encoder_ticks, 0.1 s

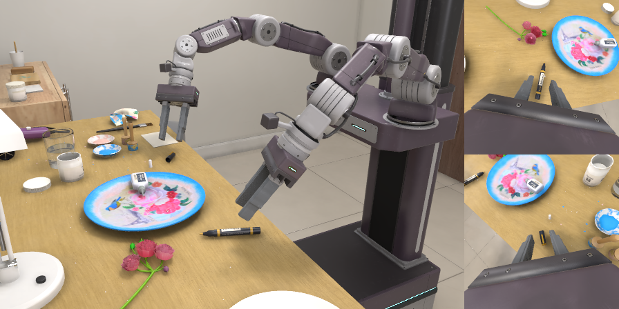R joints 1 61 45 33 55 114, 676 -85 815, 37 44 -82, 76 -65 0, 40. L joints 25 60 47 34 50 118, 674 354 816, 56 -20 -80, -34 -94 0, 40. Torso joints 490. Camera 1035 1033 1261, -40 -82 -40, -90 44 -1
2063,2738,2564,2422,2673,3347,40,2336,2731,2588,2432,2616,3386,40,490

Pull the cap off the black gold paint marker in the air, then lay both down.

2080,2679,2581,2411,2719,3358,40,2351,2665,2618,2421,2656,3396,40,490
